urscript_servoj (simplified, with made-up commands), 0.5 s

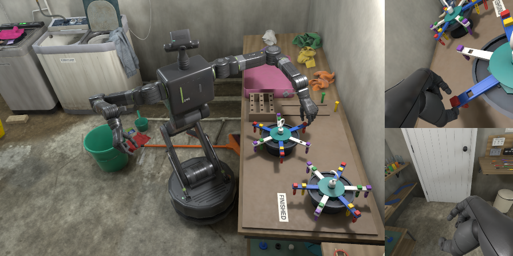R joints 109 127 -84 136 87 -58 66, 301 -436 271, 44 48 -76, 75 -66 1, 23, tips 14 20 124, 15 74 125, 7 43 74, -10 41 66, -21 40 60. L joints 93 83 -93 96 82 -52 12, 479 483 141, -2 1 -100, -100 5 2, 17, tips 15 -24 124, 15 -70 126, 7 -43 73, -10 -40 65, -21 -39 59. Torso joints 291. Base. Camera 1473 -544 1352, -71 26 -66, 43 89 -12
right: servoj([1.9055, 2.2122, -1.4748, 2.3679, 1.5143, -1.0159, 1.1582])
right: rq_move(193)
right: set_thumb([0.014, 0.020, 0.124])
right: set_index([0.015, 0.074, 0.125])
right: set_middle([0.007, 0.043, 0.074])
right: set_ring([-0.010, 0.041, 0.066])
right: set_little([-0.021, 0.040, 0.060])
left: servoj([1.6286, 1.4520, -1.6282, 1.6679, 1.4349, -0.9157, 0.2116])
left: rq_move(210)
left: set_thumb([0.015, -0.024, 0.124])
left: set_index([0.015, -0.070, 0.126])
left: set_middle([0.007, -0.043, 0.073])
left: set_ring([-0.010, -0.040, 0.065])
left: set_little([-0.021, -0.039, 0.059])
set_torso([0.291])
set_base([0.000, 0.000, 0.0000])

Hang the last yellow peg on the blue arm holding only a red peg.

right: servoj([1.9052, 2.2109, -1.4755, 2.3672, 1.5134, -1.0155, 1.1590])
right: rq_move(192)
right: set_middle([0.007, 0.043, 0.075])
left: servoj([1.6358, 1.5250, -1.5647, 1.5569, 1.3975, -0.9891, 0.1313])
left: set_index([0.015, -0.069, 0.126])
left: set_middle([0.007, -0.043, 0.074])
left: set_little([-0.021, -0.040, 0.059])
set_base([0.000, 0.000, 0.0001])
